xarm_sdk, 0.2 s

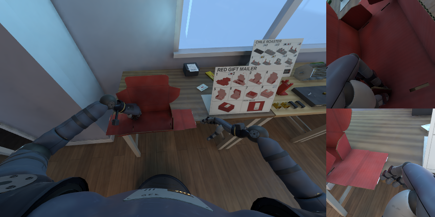R 430 -211 842, -13 67 -73, 98 19 -1, 90, tips 15 -6 124, 21 99 125, 4 99 125, -12 99 121, -28 100 105. L 485 215 818, 11 13 -99, -37 93 8, 0, tips 13 -37 124, 18 -49 125, 4 -50 124, -12 -50 121, -27 -49 109. Base. Head 5 52. Camera 121 5 1404, 62 6 -79, 9 -100 0
right.set_servo_cartesian([429.8, -210.9, 842.4, -179.4, -42.7, 100.3])
right.set_gripper_position(801)
right.move_thumb(15.1, -6.0, 124.2)
right.move_index(20.7, 99.5, 125.4)
right.move_middle(4.1, 99.4, 125.0)
right.move_ring(-12.5, 99.5, 121.4)
right.move_little(-28.2, 99.7, 104.8)
left.set_servo_cartesian([485.1, 215.2, 817.8, 175.5, 8.3, -158.8])
left.set_gripper_position(0)
left.move_thumb(12.7, -37.0, 123.6)
left.move_index(17.9, -48.9, 124.7)
left.move_middle(4.5, -50.0, 124.1)
left.move_ring(-12.5, -50.2, 120.7)
left.move_little(-27.2, -48.9, 109.1)
base.move(0.0, 0.0, 0.0)
head.move(5.0, 51.9)

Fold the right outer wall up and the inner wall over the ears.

right.set_servo_cartesian([432.7, -209.5, 823.5, -179.5, -43.7, 100.4])
right.set_gripper_position(702)
right.move_thumb(15.1, 0.0, 124.2)
right.move_index(20.7, 94.5, 125.4)
right.move_middle(4.1, 93.5, 125.0)
right.move_ring(-12.5, 93.5, 121.4)
right.move_little(-28.2, 97.8, 105.8)
left.set_servo_cartesian([486.3, 218.4, 804.9, 174.9, 7.9, -158.9])
left.move_thumb(17.4, -61.3, 113.5)
left.move_index(19.4, -36.3, 119.1)
left.move_middle(4.7, -45.5, 121.7)
left.move_ring(-11.8, -49.0, 119.9)
left.move_little(-27.8, -48.2, 108.5)
